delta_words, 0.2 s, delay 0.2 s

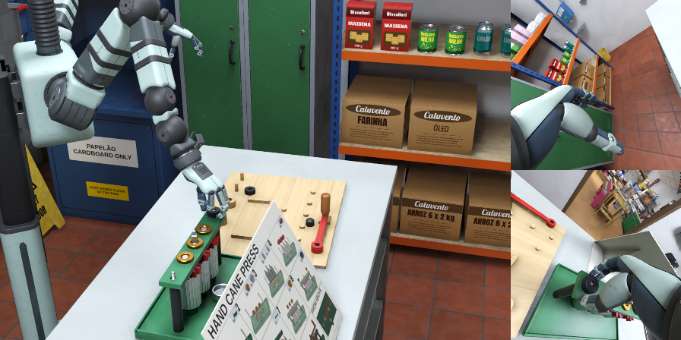R -120 850 1417, 0 100 0, 79 0 -62, 36, tips 13 15 105, 20 63 105, 5 64 106, -8 34 55. L -246 766 2239, 0 100 0, -93 0 -36, 81, tips 13 10 103, 18 -89 104, 3 -89 105, -11 -90 102. Base. Camera 1013, -1 47 88, 100 3 0

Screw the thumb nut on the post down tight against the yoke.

R right 3 up 1 near 1 ccw 51 tipright 1 open 1t500500500i500499500m500500500r500500501 L right 1 down 1 away 1 tipaway 0 B500500500
